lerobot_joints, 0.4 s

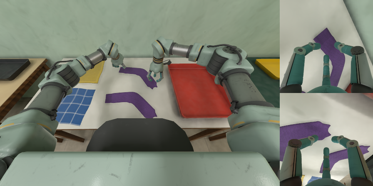R joints 88 21 -97 76 -120 99 35, 575 -106 95, -1 0 -100, -99 17 1, 40, tips 0 -33 147, 22 12 147, -22 12 147. L joints 75 22 -76 64 -147 79 11, 734 157 93, 50 -5 -86, 85 -16 50, 41, tips 0 33 147, 23 -13 147, -23 -13 147. Torso joints 333. Base. Head 0 54. Camera 100 1 587, 58 0 -82, 0 -100 0
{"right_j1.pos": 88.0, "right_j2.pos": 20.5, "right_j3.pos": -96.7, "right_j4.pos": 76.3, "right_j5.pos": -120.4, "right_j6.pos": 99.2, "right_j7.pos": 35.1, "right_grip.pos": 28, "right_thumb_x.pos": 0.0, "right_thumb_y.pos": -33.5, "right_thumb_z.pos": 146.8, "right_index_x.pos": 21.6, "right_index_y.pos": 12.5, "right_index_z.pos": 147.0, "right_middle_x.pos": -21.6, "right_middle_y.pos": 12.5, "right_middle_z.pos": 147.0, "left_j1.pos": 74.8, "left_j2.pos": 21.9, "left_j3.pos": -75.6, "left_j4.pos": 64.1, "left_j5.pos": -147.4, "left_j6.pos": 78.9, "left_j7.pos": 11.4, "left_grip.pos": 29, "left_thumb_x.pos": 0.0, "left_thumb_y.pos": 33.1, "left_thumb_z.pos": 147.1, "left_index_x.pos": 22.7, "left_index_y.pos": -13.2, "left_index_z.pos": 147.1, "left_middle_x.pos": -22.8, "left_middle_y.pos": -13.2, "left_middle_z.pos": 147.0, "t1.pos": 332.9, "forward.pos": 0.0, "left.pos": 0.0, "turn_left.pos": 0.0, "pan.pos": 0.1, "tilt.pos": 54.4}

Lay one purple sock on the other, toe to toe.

{"right_j1.pos": 84.8, "right_j2.pos": 15.1, "right_j3.pos": -98.2, "right_j4.pos": 63.2, "right_j5.pos": -118.8, "right_j6.pos": 94.6, "right_j7.pos": 19.6, "right_grip.pos": 19, "right_thumb_x.pos": 0.0, "right_thumb_y.pos": -24.9, "right_thumb_z.pos": 146.7, "right_index_x.pos": 19.1, "right_index_y.pos": 11.6, "right_index_z.pos": 146.9, "right_middle_x.pos": -19.4, "right_middle_y.pos": 11.7, "right_middle_z.pos": 146.9, "left_j1.pos": 75.0, "left_j2.pos": 13.7, "left_j3.pos": -81.0, "left_j4.pos": 48.4, "left_j5.pos": -145.1, "left_j6.pos": 66.9, "left_j7.pos": 23.8, "left_grip.pos": 18, "left_thumb_x.pos": 0.0, "left_thumb_y.pos": 23.7, "left_thumb_z.pos": 145.1, "left_index_x.pos": 18.4, "left_index_y.pos": -10.9, "left_index_z.pos": 145.8, "left_middle_x.pos": -18.3, "left_middle_y.pos": -10.7, "left_middle_z.pos": 145.8, "t1.pos": 332.4, "forward.pos": 0.0, "left.pos": 0.0, "turn_left.pos": 0.0, "pan.pos": 0.1, "tilt.pos": 54.4}
